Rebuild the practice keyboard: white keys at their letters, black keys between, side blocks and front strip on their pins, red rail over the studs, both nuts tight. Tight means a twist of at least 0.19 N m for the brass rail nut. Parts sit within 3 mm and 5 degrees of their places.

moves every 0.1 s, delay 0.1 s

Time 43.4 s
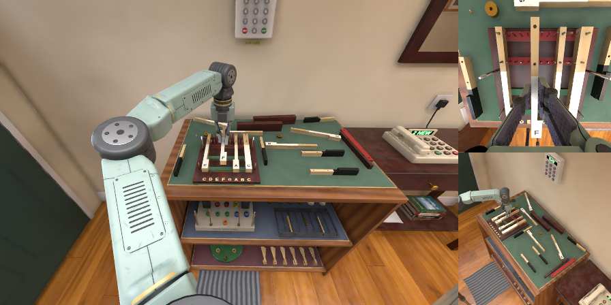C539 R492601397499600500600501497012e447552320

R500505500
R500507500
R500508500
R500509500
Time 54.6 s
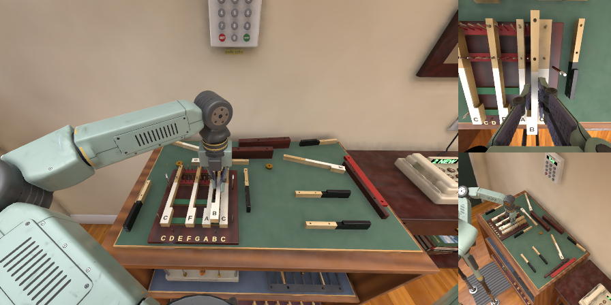C539 R489604340501600500600499498012e416549287

R500506500
hold
hold
R500500500
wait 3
R500504500
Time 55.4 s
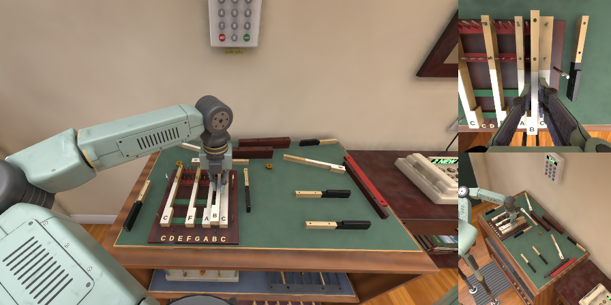C539 R489606340501600500600499498012e415550288

R500508500
R500507500
hold
hold
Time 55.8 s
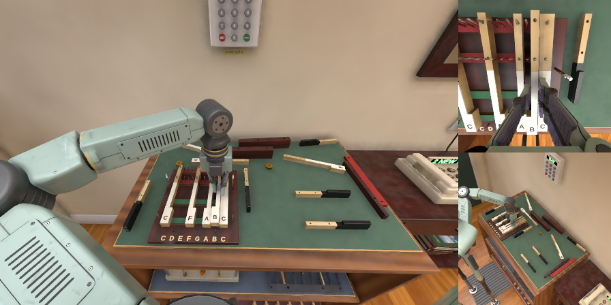C539 R489608340501600500600499497012e415551288

hold
R500500500500500500515
R500500500500500500507
hold
hold
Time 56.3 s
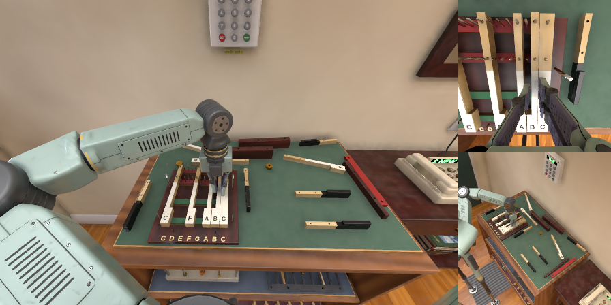C539 R489608340501600501600499498021e415551288

hold
hold
hold
hold
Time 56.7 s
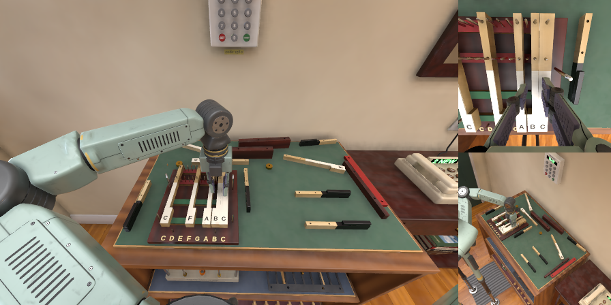C539 R489608340501600500600499498025e415551288

hold
R500491501500501500500
R500483505500505500500
R500481516500516500500
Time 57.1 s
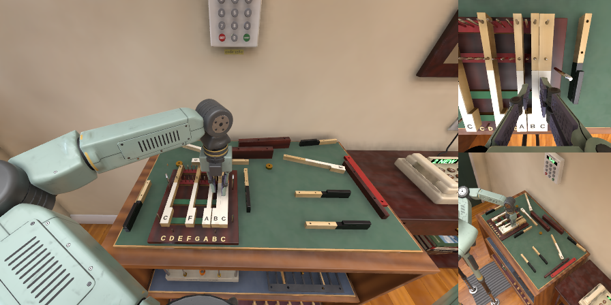C539 R489606341501600500600499496019e416550288

R500485528500528500500
R501488537500537500500
R501489541501542501500
R501491542501543501500
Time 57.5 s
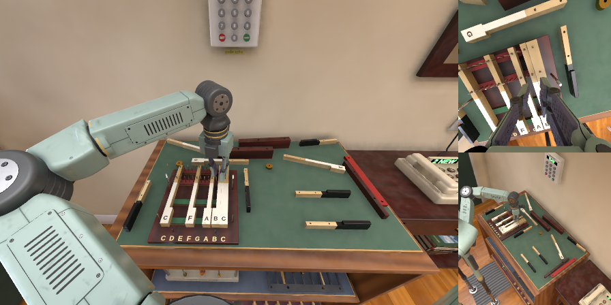C539 R490599354501600500588499453019e421553298

R500493542501543501500
R500496543500544501500e522499524
R501498542501543501500e523495521
R501500539501540500500e522499520
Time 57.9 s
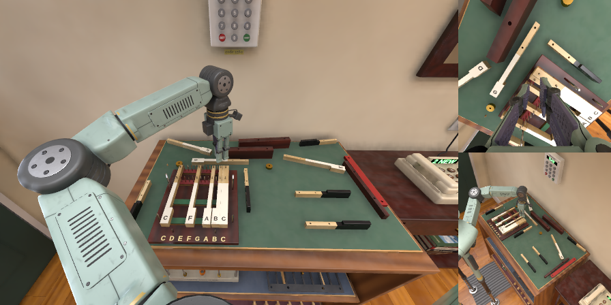C539 R490597372500600499541499409019e431554309

R500503533501534500500e518506518
R500509522501522500500
R500513511502512501500
R500509504
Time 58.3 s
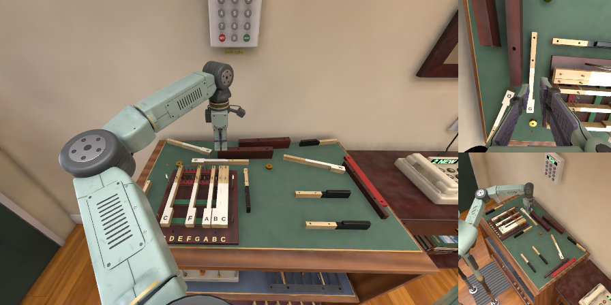C539 R490599384500600499500499400019e436557314

R500503501501501500500
hold
hold
hold
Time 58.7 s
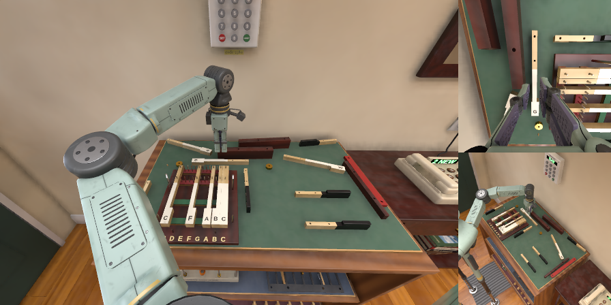C539 R490601385500600500497500400019e436557314

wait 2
R500511500
R500522500
R499530500
R499532500
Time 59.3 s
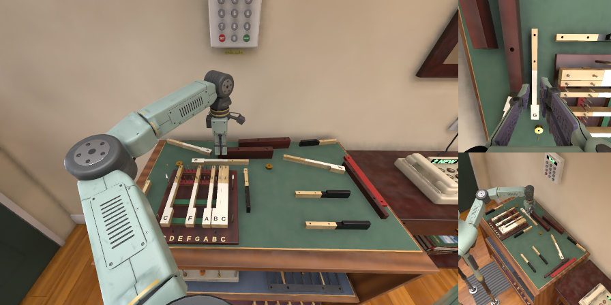C539 R490607385500600500497500400019e435561314

R500526500
R500514500
R500506500
hold
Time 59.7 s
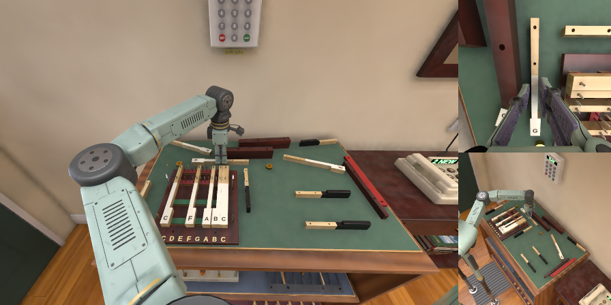C539 R490616385500600500497500400019e434565315

hold
R500499500500500500481
hold
hold
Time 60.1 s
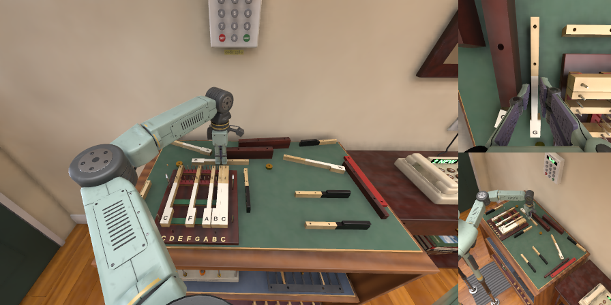C539 R490616385500600500497500400014e434565315

hold
hold
hold
hold
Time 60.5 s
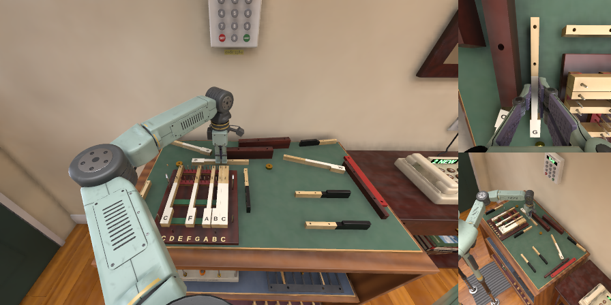C539 R490616385500600500497500400012e434565315

hold
R500489500
R500477500
R500468499500499500500
R499466496500495500500
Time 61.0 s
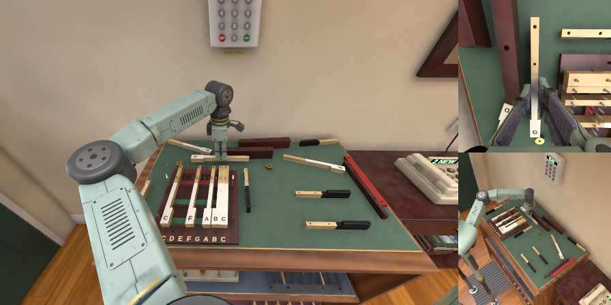C539 R490608385500600500498500400012e435561314

R495471485500484500500
R491479474500472500500
R489484465500463500500
R487487460499458500500
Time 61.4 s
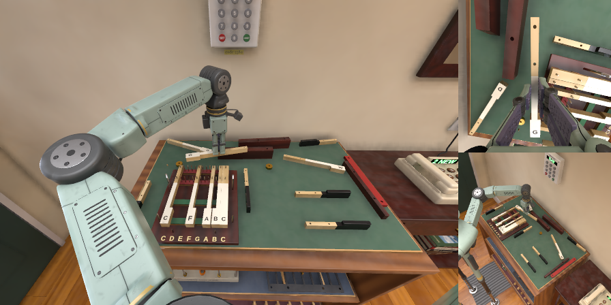C539 R487597375500600501535501406012e429553307

R487492459499457500500
R487494459499457500500
R487497458499455500500
R487500459499456499500
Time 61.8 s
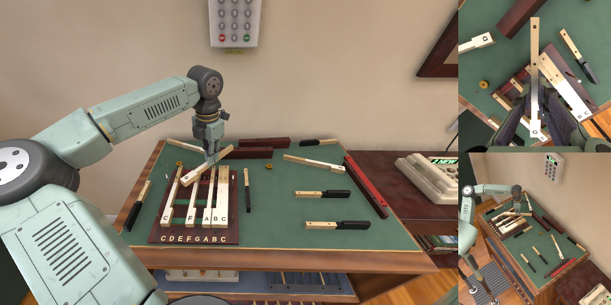C539 R482595359499600501580501440012e422548296

R488504464499461499500
R490507469499466500500e487495471
R493511478499477500500e489508484
R497513489499489500500e491518497
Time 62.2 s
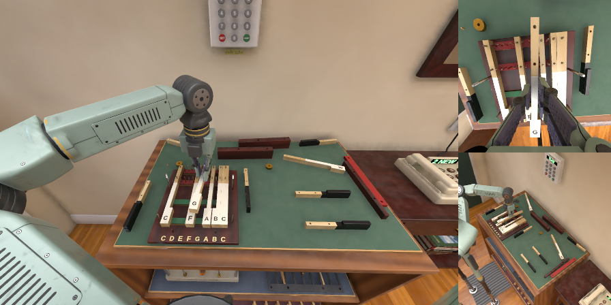C539 R476598344499600500600501494012e413545280

R499510497499496500500e495514502
R500505500500499500500
hold
hold
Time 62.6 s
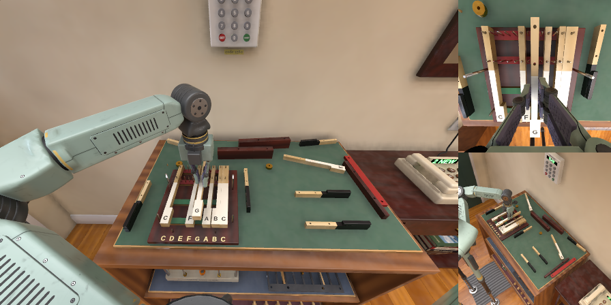C539 R476600343499600500600501497012e412548280

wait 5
R500501500
R500502501500501500500
R500504501
R500505500
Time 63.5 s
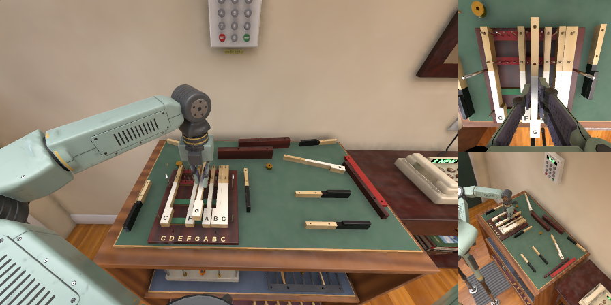C539 R476601343499600500600501496012e412549280

R500506499
R499508500
R499509500
R500509500
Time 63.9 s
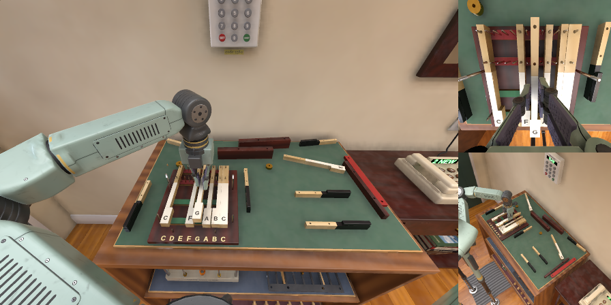C539 R476605343499600500600501496012e411550280

R500505500
hold
R500500500
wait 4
R500505500
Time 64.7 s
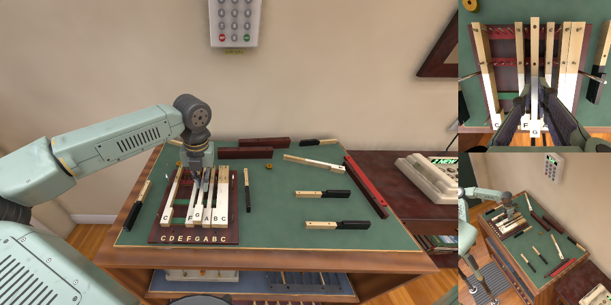C539 R476606343500600500600500496012e411551280

R500508500
R500506500
hold
hold
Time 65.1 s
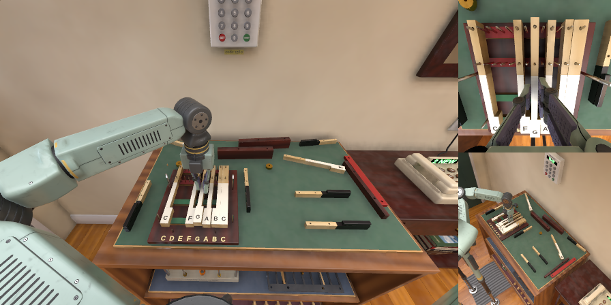C539 R476608343499600500600501496012e411552281

R500500500500500500514
R500500500500500500503
hold
hold
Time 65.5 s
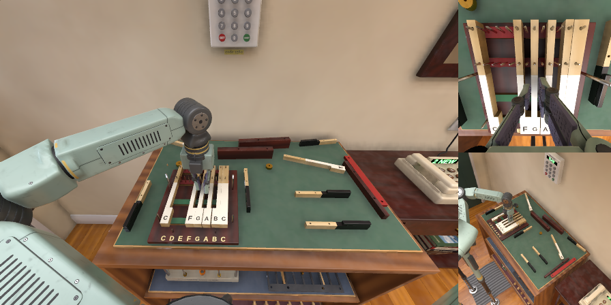C539 R476608343500600500600500496015e411552281

hold
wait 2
R500493501
R498485505500498500500
R494483518500491500500
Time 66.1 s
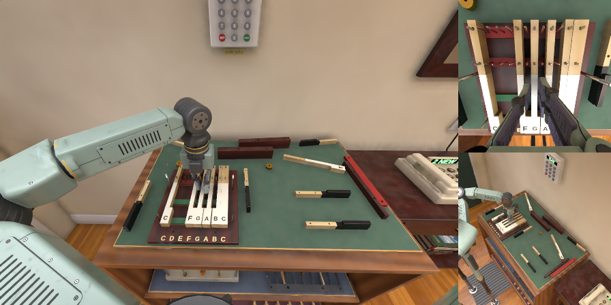C539 R476606343500600500600500497015e412550281

R489485533500483500507
R484488545500477500500
R481490552500474500500
R480491555501473500500
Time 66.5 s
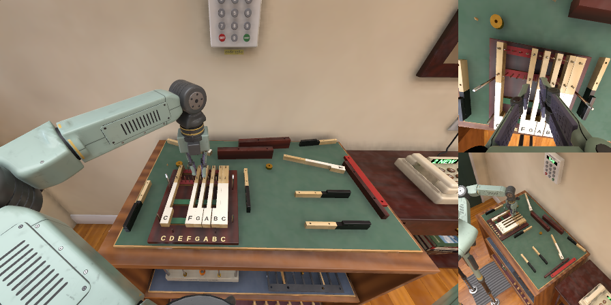C539 R471600359500600499597500524022e417547289

R480492557501472501500
R480494555501472501500
R480496555501472501500
R480498556501472501500
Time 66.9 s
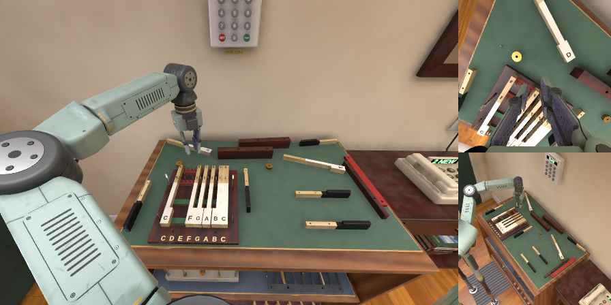C539 R463597380500600499582500557022e425546299

R480499556502472501500
R482502550502475501500
R485505541501480501500
R491510526501487501500
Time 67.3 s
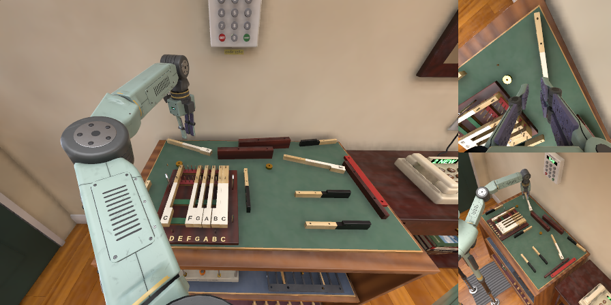C539 R455596403501600499553500585022e442550316

R496513512
R498509504502498501500
hold
hold
